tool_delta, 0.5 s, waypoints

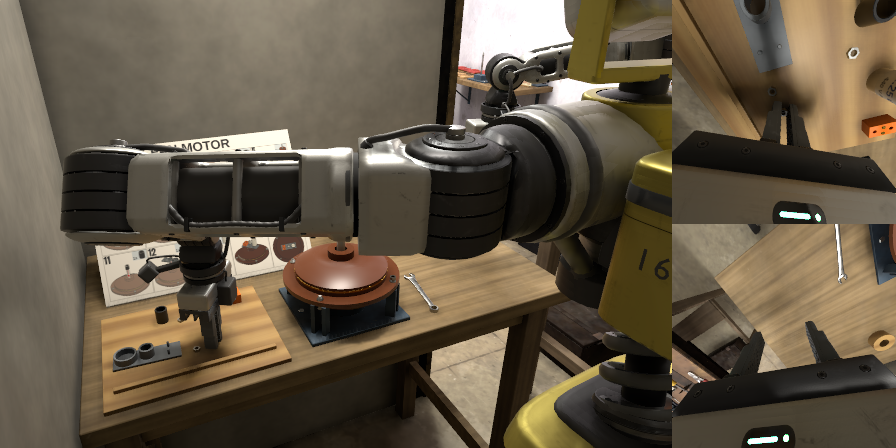R 302 344 925, 0 100 0, -99 0 -10, 58. L -209 522 670, 0 100 0, 13 0 99, 9. Base. Camera 542, 0 42 91, 100 1 0

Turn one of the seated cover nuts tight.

R549572519500500562482 L464561446500499483497 B500500500
